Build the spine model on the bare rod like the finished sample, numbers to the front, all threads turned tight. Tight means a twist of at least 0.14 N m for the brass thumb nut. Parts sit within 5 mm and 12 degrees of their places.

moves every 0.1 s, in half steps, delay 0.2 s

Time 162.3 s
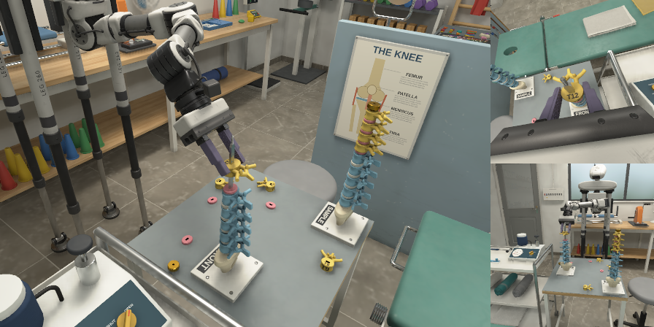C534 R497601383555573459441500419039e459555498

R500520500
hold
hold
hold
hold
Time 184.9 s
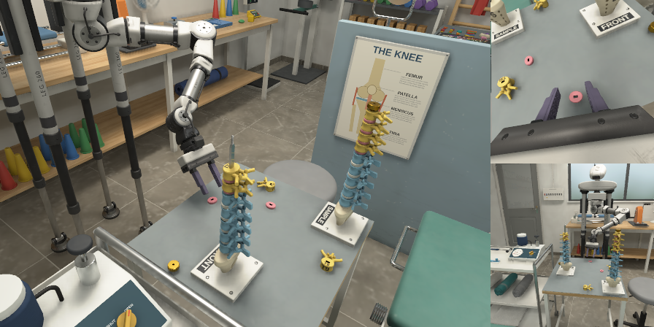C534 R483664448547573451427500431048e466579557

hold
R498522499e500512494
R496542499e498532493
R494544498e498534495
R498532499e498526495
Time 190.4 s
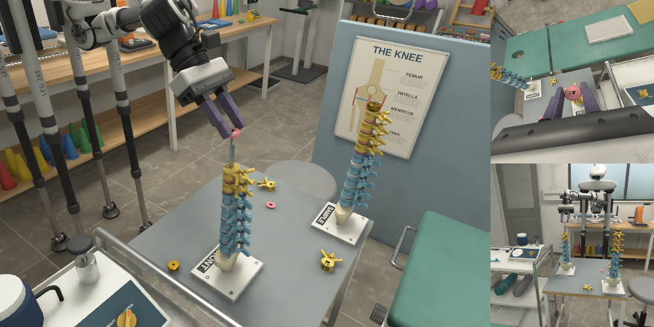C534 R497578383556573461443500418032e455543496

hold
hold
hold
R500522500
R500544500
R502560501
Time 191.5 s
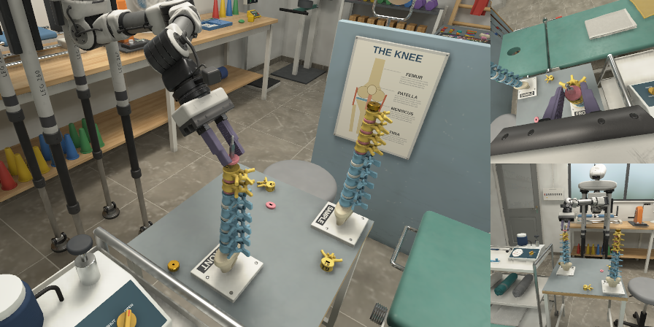C534 R497594383556573461443500418032e458550497

R500500500
hold
hold
hold
hold
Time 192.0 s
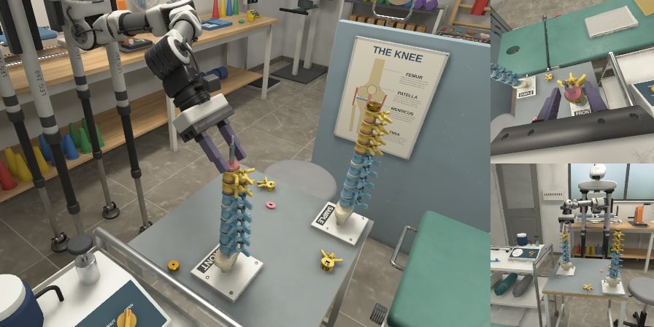C534 R497595383556573461443500418046e458551496

R483494513
R463490527
R451494544502500505500
R453510556507500511500
R471540566512500519500
R494566572517500525500
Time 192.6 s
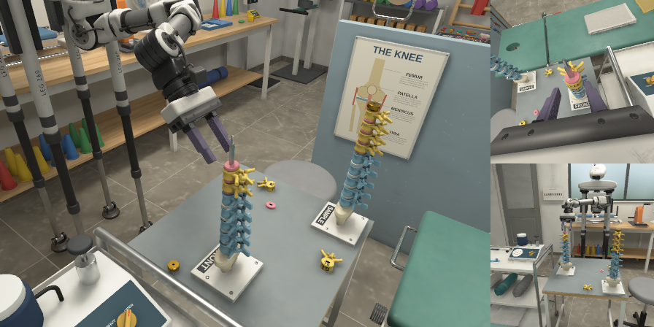C534 R488595392553576463443500418046e460547505

R511578572520500528500
R521580569520500528500
R527578564518500527500
R535576563518500527500
R544572557518500527500
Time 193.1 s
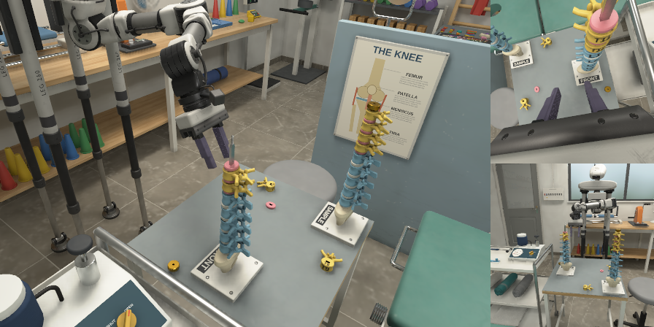C534 R491614410533591477443500418046e465555515

R552572552519500525500
R555572544517500525500
R553572537517500525500
R545568530516498522500
R535562521514500520500
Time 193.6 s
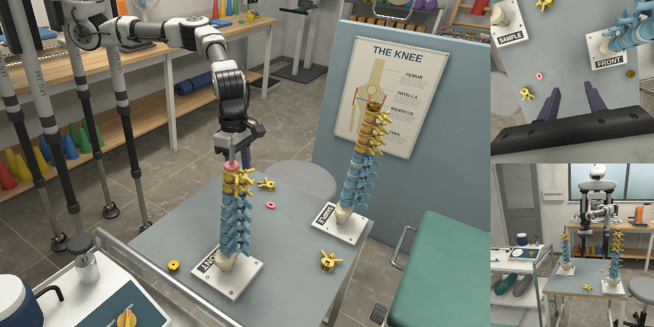C534 R504633423510599492442499418046e466567512

R521550512511500512500
R511538506504500506500
R503522503
hold
hold
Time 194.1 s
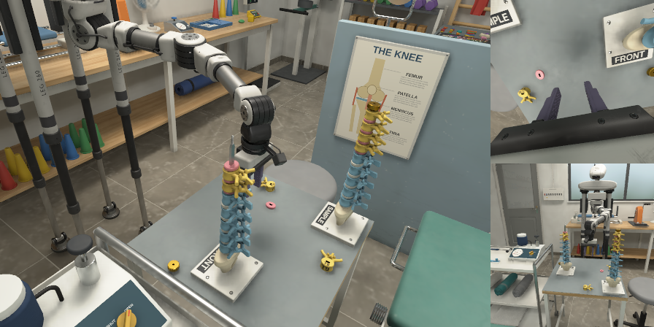C534 R510645426499600500442499418046e463575503

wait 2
B501499500
B506498500
B517495500
B530492500
R503506497502500501500 B542489500
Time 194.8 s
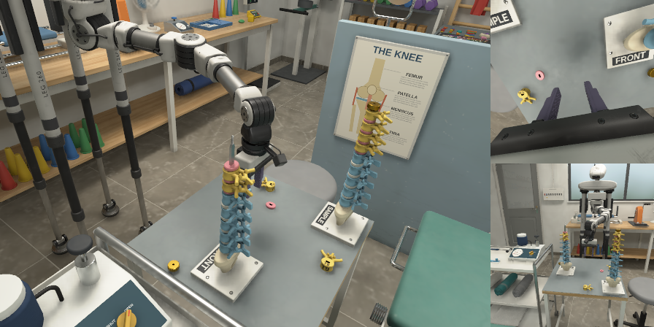C534 R510645425500600499443499418046e465575501

B551487500
B557484501
B561483501
B562483500
B561484500
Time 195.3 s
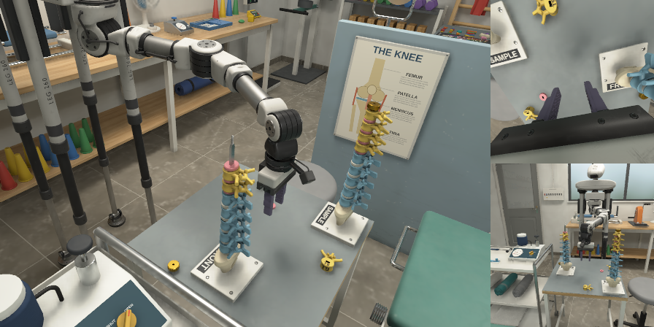C534 R528645405500600500443500418046e484575479

B557485501
B550486501
B541489500
B530492500
B518495500
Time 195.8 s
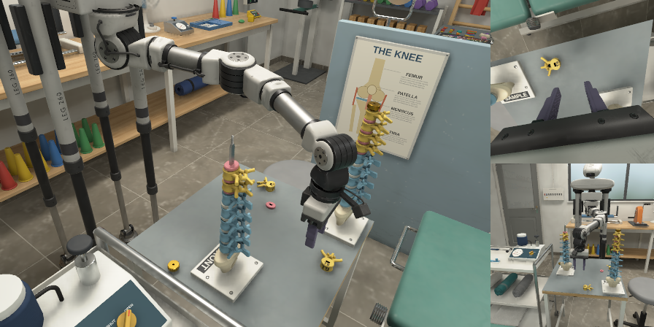C534 R549646381500600500443500418046e503575457

hold
hold
hold
hold
hold
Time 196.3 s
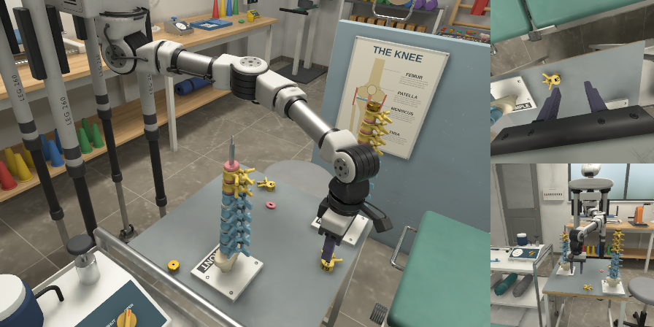C534 R553645377500600500443500418046e506575453

hold
hold
R485502520500500500506
R471504541500504500500
R462504561500526500500
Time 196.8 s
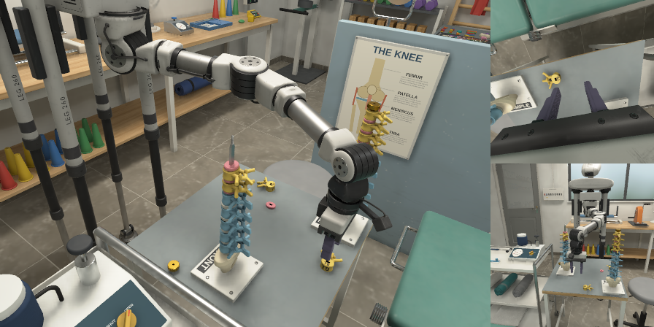C534 R553645377500600500443500418046e507575456

R456504567500552500500
R453506570502570501500
R453506570502580501500
R454506571502584501500
R456506572501586503500
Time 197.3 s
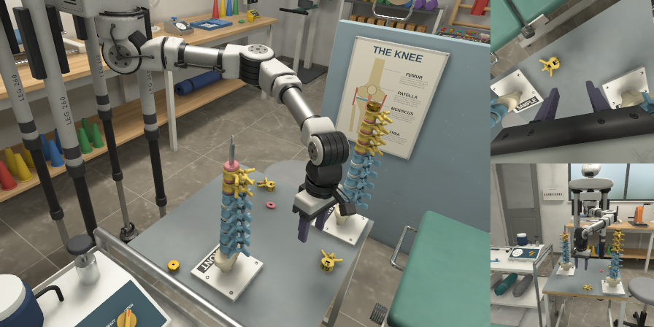C534 R542646393501600500415501447052e512572481

R456506572501586503500
R458506572502584501500
R460508573502584501500
R461508576501584503500
R463508576501584503500
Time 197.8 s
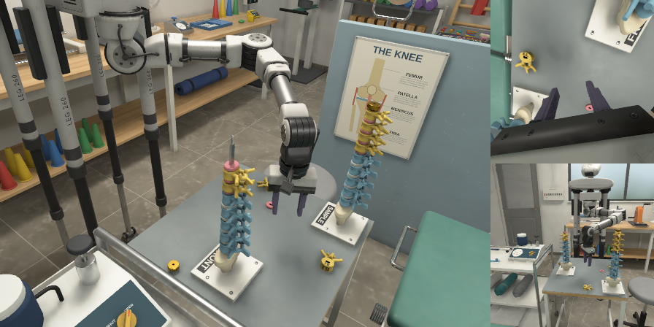C534 R530648413501600500402501522052e510570502

R466506575502584501500
R468508576502584501500
R473510579502584501500e470496576
R478510581501584503500e465496577
R485510581502584501500e463494570
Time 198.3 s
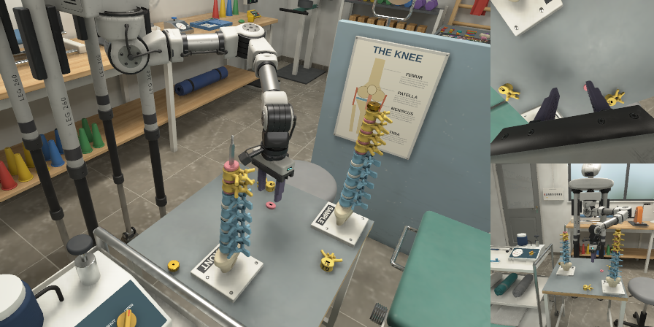C534 R521650433501600500446500584052e504568522

R495512583502584501500
R504514582502584501500
R518520578502584501500
R530526574502580501500
R538536562502556501500
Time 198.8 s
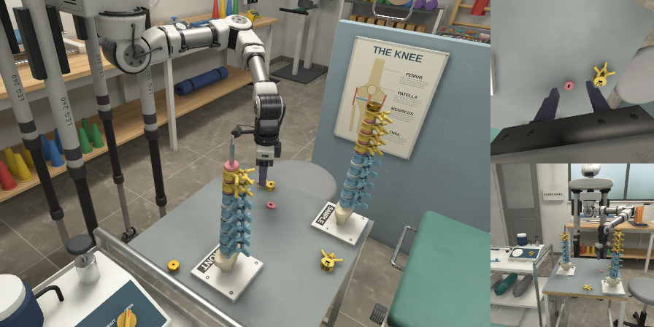C534 R519653455500600500521500598052e494566539

R538546549500528500500
R529546531500510500500
R516538514
R505524504
hold
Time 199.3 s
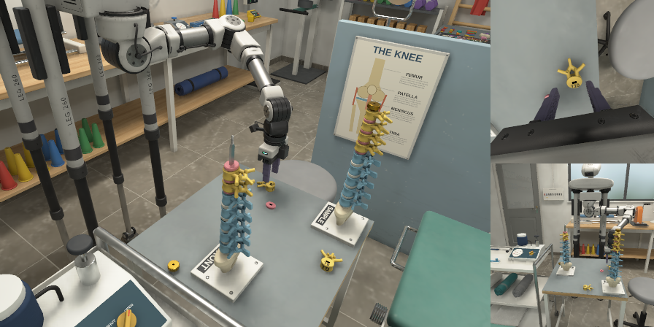C534 R528664468500600500553500585052e491570543

hold
hold
hold
R499518497
R499534497500498500500
R498536499e501528498
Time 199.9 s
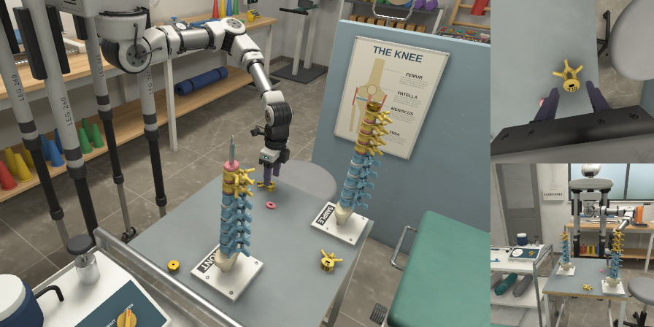C534 R529666468500600500553500585052e491572543

R498526499
R497514501
R500506500
hold
R500498500500500500479
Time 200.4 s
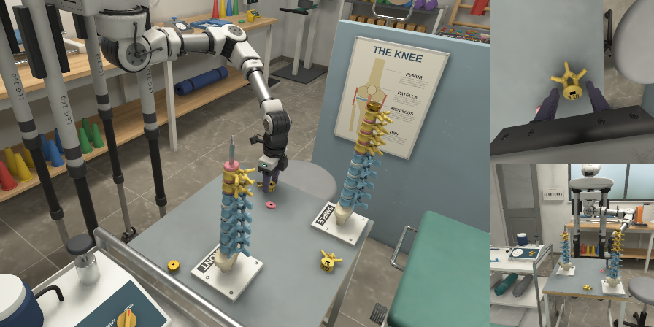C534 R528673467500600500552500585052e491576542

R500498500
hold
hold
hold
R500500500500500500493
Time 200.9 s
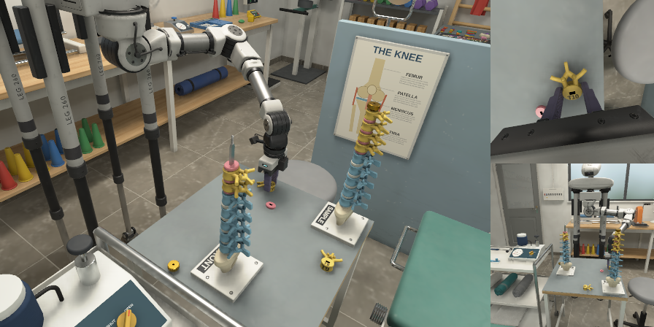C534 R528673467500600500552500585035e491576542

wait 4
R500478500
R497452497
R485428488500494500500
R471418479500482500500
R463420472500456500500
R459426465499432502500
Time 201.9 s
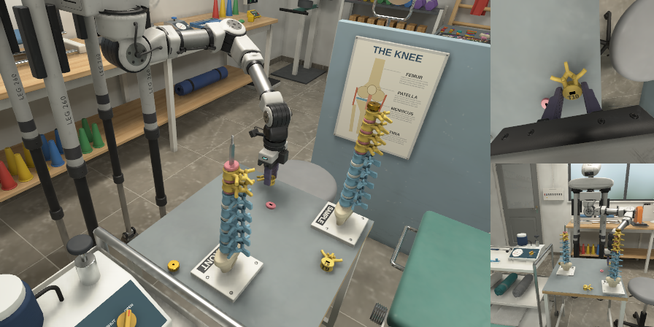C534 R527664466500600500551500586035e491570543

R457432460499422502500
R455434457500420500500
R456434455498418499500
R456434455497418501500
R457436452497418501500
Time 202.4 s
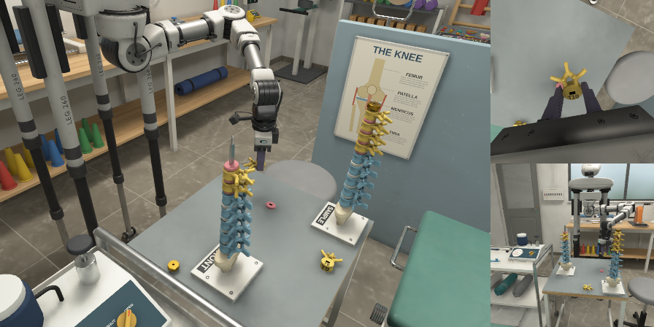C534 R515642456501600501488499599035e492558540

R462436451500418500500
R464436450500418500500
R465434448497418501500
R468434445497418501500
R473434444498418499500e516474455
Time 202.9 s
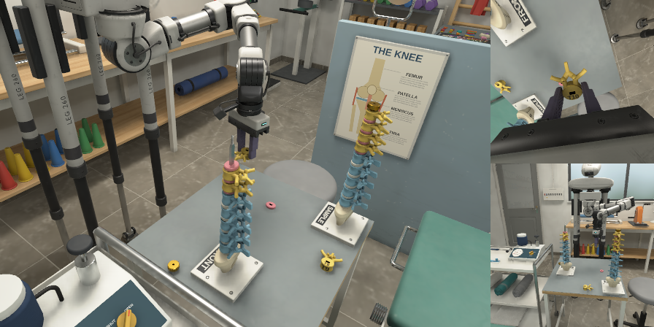C534 R504625444500600500423500564035e495547531

R477434443500418500500e518486453
R480434442499418502500e521492450
R482434441497418501500e520490448
R484434442498418499500e521496444
R486434442500418500500e518492441
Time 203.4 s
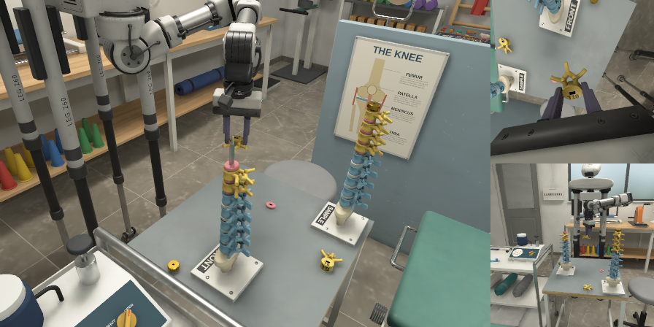C534 R497607429500600500400500494035e500542518

R489432441500420500500e517490438
R491432440500420500500e511480438
R493432440497426501500e507480437
R494436443498452499500e502476439
R497440448500480500500
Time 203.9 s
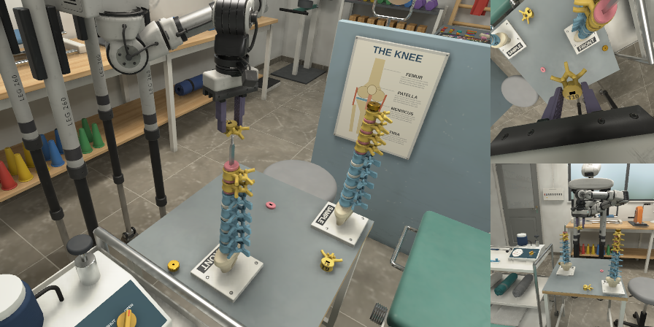C534 R494589413500600500431500428035e504538502

R499450460
R499464472
R500482487
hold
hold
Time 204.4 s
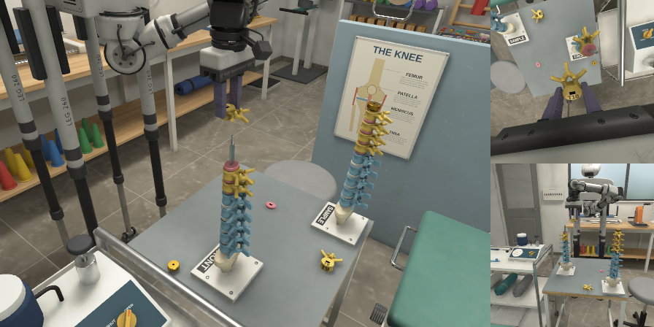C534 R493576403500600500443500418035e503532491

hold
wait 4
R512500472
R519498445
R519500433
R513500437
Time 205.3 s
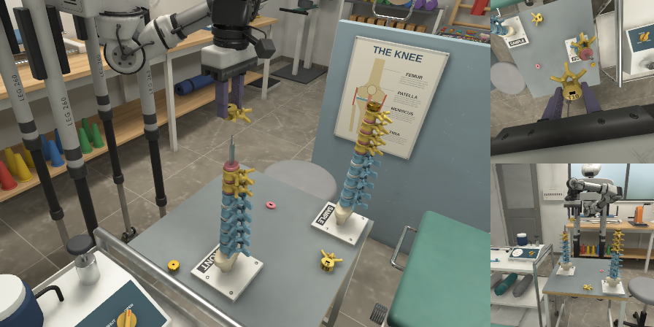C534 R495575399500600500442500418035e503532490

R505500453498498499500
R498502468
R498504480
R499506489
R499508496
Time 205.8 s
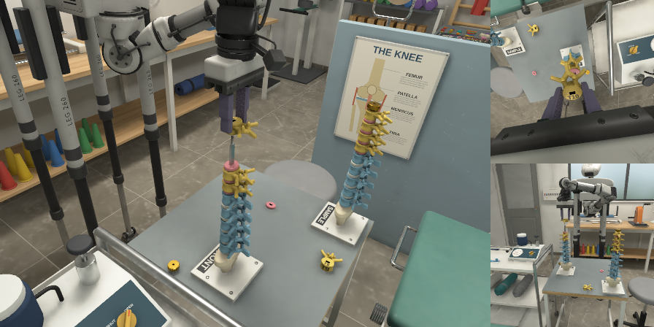C534 R497576385500600500443500418035e503533475

R498510499
R499512502
R499512502
R500508500
hold
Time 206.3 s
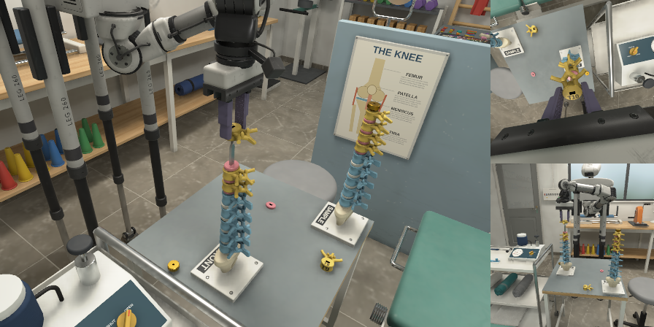C534 R497579385500600500443500418035e503534475

hold
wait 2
R500520500
R500538500
R500552500
R500554500
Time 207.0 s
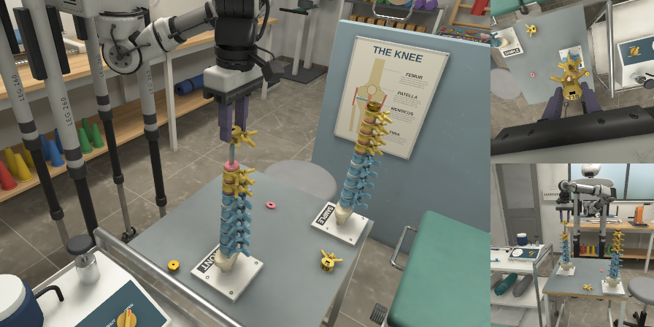C534 R497582385500600500443500418035e504536475

R502544501
R501530503500500500514
R499516502
hold
hold
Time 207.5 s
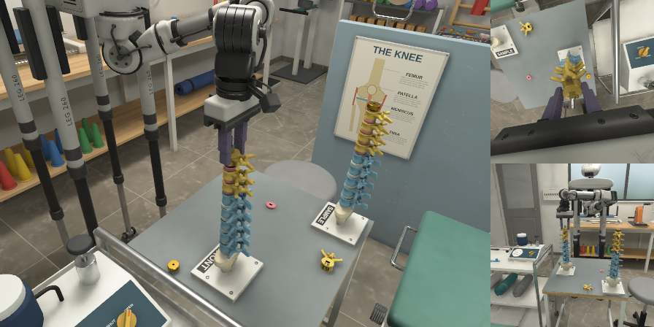C534 R496593385500600499443499418035e506540476

hold
hold
hold
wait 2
R480492514
R460488531
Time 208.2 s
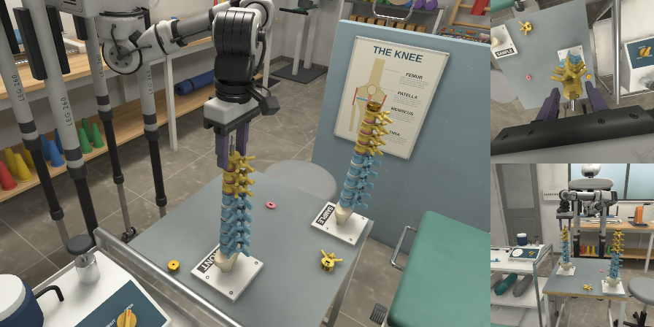C534 R496593385500600500443500418049e506540476

R455500550
R465522566500496500500
R487550574500478500500e506516570
R512570576502460501500
R528580573501448503500
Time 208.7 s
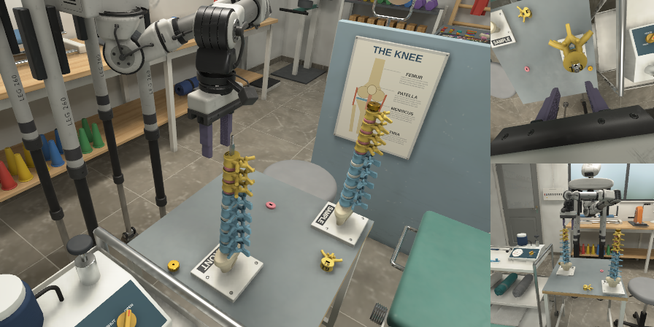C534 R488597399501600499449500414049e506539489

R532580572500444500500
R535580569500442500500
R540580569500442500500
R545580566500444500500
R547578565500444500500
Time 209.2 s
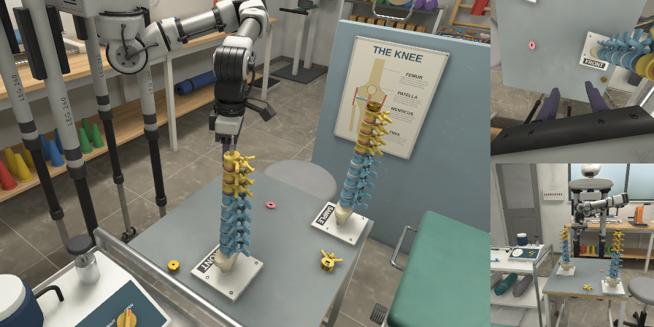C534 R497618418500600500498500400049e505545508

R553576562500444500500
R556576559500444500500
R560576559500442500500
R561576555500442500500
R563576551501444498500
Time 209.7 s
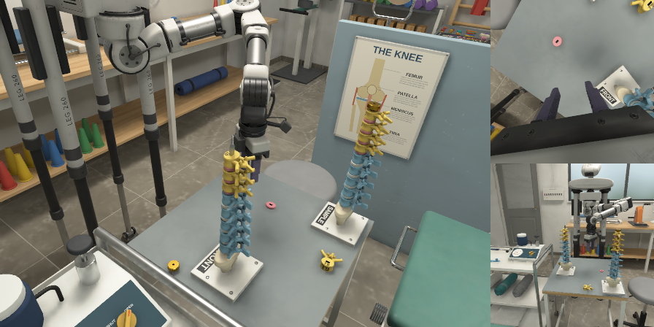C534 R511639434499600500549500413049e502553521

R560578548501448498500e497546520
R553578542501462498500e499548515
R545572530500478500500e501546509
R530558519500490500500
R514546509
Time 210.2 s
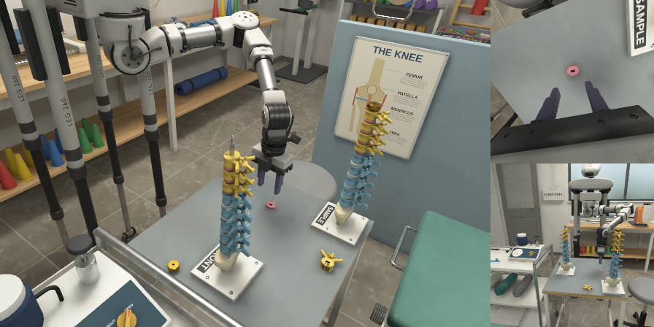C534 R526659445500600500579500438049e502565526

R505524504
R502508501
hold
hold
hold
hold
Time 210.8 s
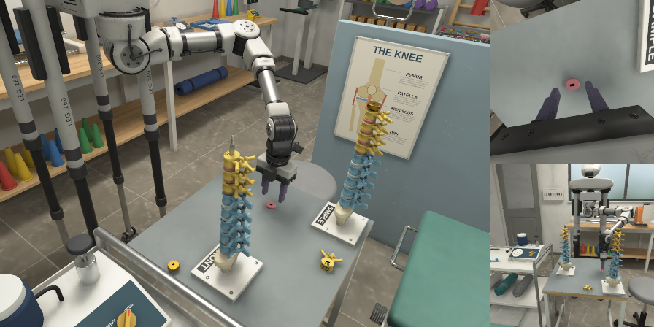C534 R528666446500600500580500440049e502569525

R500498500
hold
R500498500
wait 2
R497522497
R493542496
R495542496
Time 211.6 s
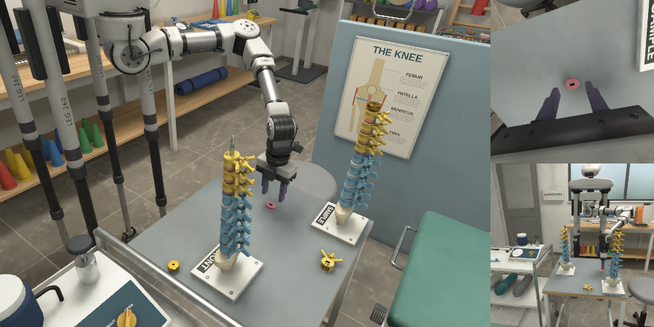C534 R528665446500600500580500439049e502568525

R498530499
R500516500
hold
hold
R500500500500498500480
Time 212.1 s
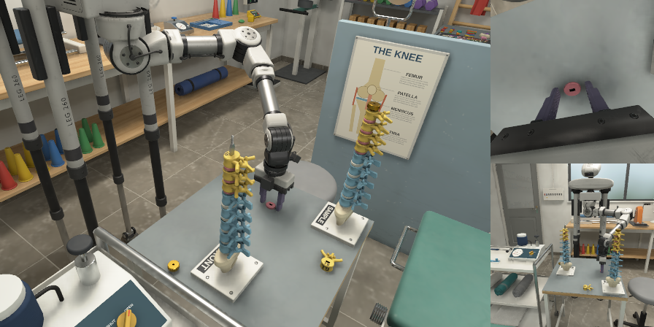C534 R527674446500600500580500440049e503573523

hold
hold
hold
hold
hold
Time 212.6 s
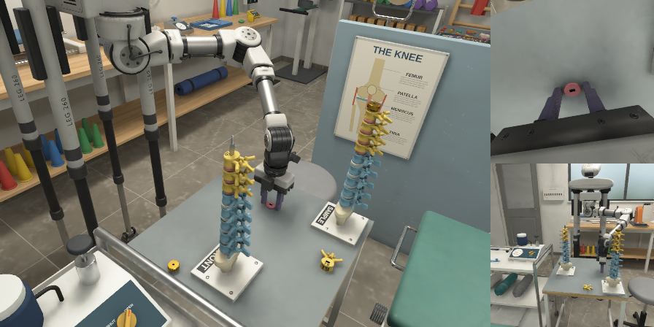C534 R527674446500600500580500440032e503573523

hold
R500500500500500500495
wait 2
R500476500
R497448497500502500500
R488424485500508500500
R477412473500518500500
R470406464500534500500
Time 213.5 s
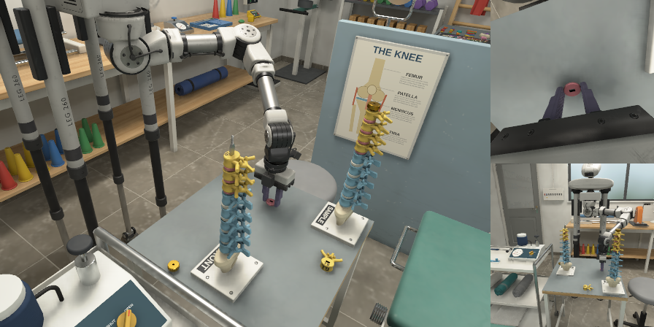C534 R527667445500600500579500439032e503568524

R467404461502548501500
R466404459502554501500
R464406456499554502500
R462408455499554502500
R462408455500554500500
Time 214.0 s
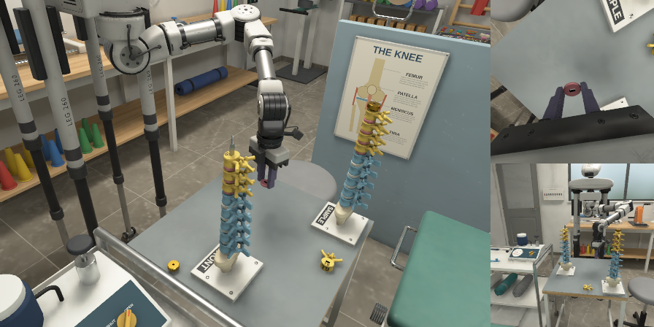C534 R518641436500600500551500414032e503553520

R462410455500554500500e502468475
R464410456500556500500e503474473
R464410456500556500500
R463408453502554501500
R464408452501554503500e506478458
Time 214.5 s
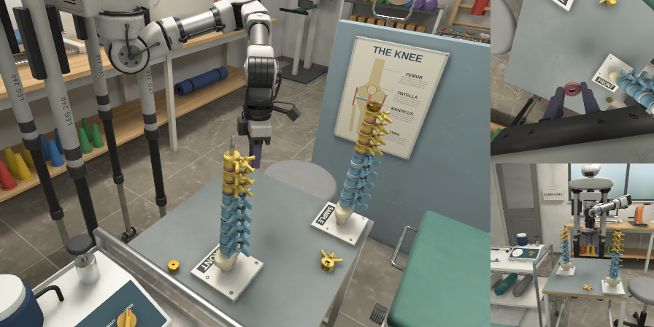C534 R508617424501600500502500400032e503544513

R464410452499554502500e515506456
R465410454500554500500e514508452
R467412455500552500500
R471418456500536500500
R476428458500518500500
